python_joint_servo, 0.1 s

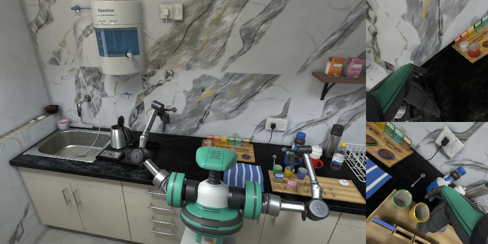R joints 124 98 -70 106 92 -85 9, 480 -479 105, 0 0 -100, 100 -1 0, 69, tips 15 4 125, 24 88 126, 6 89 126, -10 40 66, -21 39 59. L joints 145 61 -61 84 85 -116 22, 490 365 308, 0 0 -100, -100 0 0, 96, tips 15 12 123, 21 -106 124, 4 -106 125, -13 -107 122, -28 -104 102. Torso joints 85. Base. Camera -796 -23 1010, 88 18 -45, 20 -98 -1
right.servo_j([2.161, 1.705, -1.219, 1.848, 1.604, -1.490, 0.160])
right.gripper.move(0.069)
right.move_thumb(0.015, 0.004, 0.125)
right.move_index(0.024, 0.088, 0.126)
right.move_middle(0.006, 0.089, 0.126)
right.move_ring(-0.010, 0.040, 0.066)
right.move_little(-0.021, 0.039, 0.059)
left.servo_j([2.529, 1.062, -1.069, 1.469, 1.491, -2.017, 0.383])
left.gripper.move(0.096)
left.move_thumb(0.015, 0.012, 0.123)
left.move_index(0.021, -0.106, 0.124)
left.move_middle(0.004, -0.106, 0.125)
left.move_ring(-0.013, -0.107, 0.122)
left.move_little(-0.028, -0.104, 0.102)
torso.move(0.085)
base.move(0.000, 0.000, 0.000)

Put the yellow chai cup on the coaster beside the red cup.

right.servo_j([2.154, 1.719, -1.225, 1.863, 1.600, -1.476, 0.169])
right.gripper.move(0.070)
right.move_thumb(0.015, 0.005, 0.125)
right.move_index(0.024, 0.089, 0.126)
right.move_middle(0.006, 0.088, 0.126)
